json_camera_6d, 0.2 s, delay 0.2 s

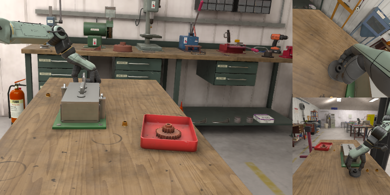R -276 -43 1344, -5 96 26, 99 1 16, 42, tips 19 26 149, 31 86 150, 8 87 150, -13 48 80. Base. Camera 364, 6 -96 -26
{"arm": {"position": [-0.276, -0.043, 1.344], "rotation": [-0.153, -0.266, 0.952, 0.987, 0.012, 0.162], "gripper": 0.042, "thumb": [0.019, 0.026, 0.149], "index": [0.031, 0.086, 0.150], "middle": [0.008, 0.087, 0.150], "ring": [-0.013, 0.048, 0.080]}, "base": [0.000, 0.000, 0.000]}

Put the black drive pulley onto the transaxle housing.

{"arm": {"position": [-0.276, -0.039, 1.345], "rotation": [-0.153, -0.267, 0.951, 0.987, 0.010, 0.162], "gripper": 0.042, "thumb": [0.020, 0.026, 0.149], "index": [0.031, 0.087, 0.150], "middle": [0.008, 0.087, 0.150], "ring": [-0.013, 0.048, 0.080]}, "base": [0.000, 0.000, 0.000]}
